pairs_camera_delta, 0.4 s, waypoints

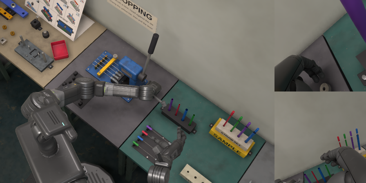R 123 179 1505, -27 -47 84, 95 -29 14, 96, tips 15 -12 123, 21 106 124, 4 106 125, -13 107 122, -28 104 102. L 87 22 1981, -14 41 90, -57 71 -42, 41, tips 15 -19 124, 23 -75 126, 6 -75 125, -10 -41 66, -22 -39 59. Base. Camera 1799, 5 -46 -89

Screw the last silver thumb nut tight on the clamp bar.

R: position x=-1 y=+0 z=+0 rotation rx=+0.0 ry=+0.1 rz=-0.1 | L: position x=+0 y=-5 z=+9 rotation rx=+0.8 ry=-0.3 rz=-0.9 thumb thumb_x=+0 thumb_y=+0 thumb_z=+0 ring ring_x=+0 ring_y=+0 ring_z=+0 little little_x=+0 little_y=+0 little_z=+0 | base forward=+0 left=+0 turn_left=+0.0
